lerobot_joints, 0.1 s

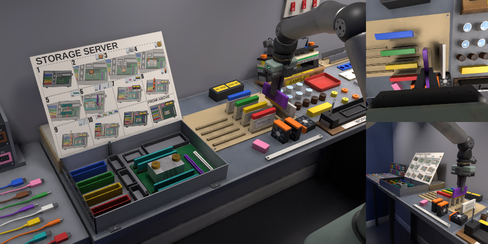R joints 9 42 -11 80 8 59 -21, 623 -165 111, 0 0 -100, 0 -100 0, 9. Torso joints 533. Camera -227 790 825, 68 -46 -57, -53 -85 4
{"j1.pos": 9.2, "j2.pos": 41.6, "j3.pos": -10.5, "j4.pos": 79.9, "j5.pos": 8.3, "j6.pos": 59.4, "j7.pos": -21.3, "grip.pos": 8, "t1.pos": 532.6}

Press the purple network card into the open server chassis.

{"j1.pos": 5.7, "j2.pos": 37.3, "j3.pos": -10.7, "j4.pos": 82.7, "j5.pos": 7.5, "j6.pos": 61.0, "j7.pos": -18.0, "grip.pos": 0, "t1.pos": 532.5}
